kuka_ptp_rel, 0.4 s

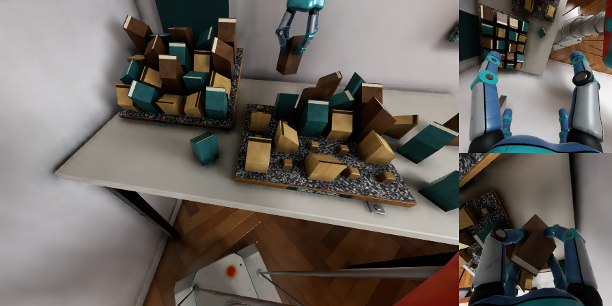R joints 68 62 -69 79 -92 82 -55, 531 -377 149, 1 0 -100, -8 -100 0, 38, tips 0 -25 122, 26 0 122, 0 26 123, -25 0 122. L joints 129 26 -84 53 -53 106 -95, 448 14 515, 0 0 -100, -89 -45 0, 126, tips 0 73 123, 73 0 123, 0 -73 123, -73 0 123. Torso joints 493. Base. Head -23 50. Camera 147 -30 282, 59 -25 -77, -39 -92 0

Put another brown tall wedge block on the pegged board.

R: PTP_REL {A1 2.74, A2 1.43, A3 1.63, A4 9.67, A5 1.15, A6 4.25, A7 45.94}
R: GRIP(23.2)
L: PTP_REL {A1 0.00, A2 -0.03, A3 0.00, A4 -0.05, A5 -0.01, A6 0.02, A7 -0.02}
